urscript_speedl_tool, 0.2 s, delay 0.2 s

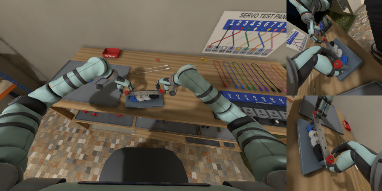R 109 452 347, 0 100 -1, -64 1 77, 33, tips 12 17 104, 21 62 105, 5 62 105. L -101 453 338, -1 100 0, -100 -1 -3, 34, tips 13 -16 104, 20 -63 106, 5 -63 105. Base. Head 1 48. Camera 553, 0 82 57, 100 0 0

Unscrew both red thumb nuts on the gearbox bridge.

speedl(in_tool([-0.003, 0.002, 0.000, 0.00, -0.01, 2.02]), a=5) # right
rq_move(157) # right
set_thumb([0.000, 0.011, 0.000]) # right
set_index([-0.008, -0.009, 0.001]) # right
set_middle([0.000, -0.012, 0.002]) # right
speedl(in_tool([-0.002, 0.001, -0.001, 0.03, 0.01, 1.82]), a=5) # left
rq_move(159) # left
set_thumb([0.000, -0.014, 0.000]) # left
set_index([0.000, 0.021, -0.002]) # left
set_middle([0.000, 0.009, 0.000]) # left
set_base([0.000, 0.000, 0.00])
set_head([0.00, 0.00])
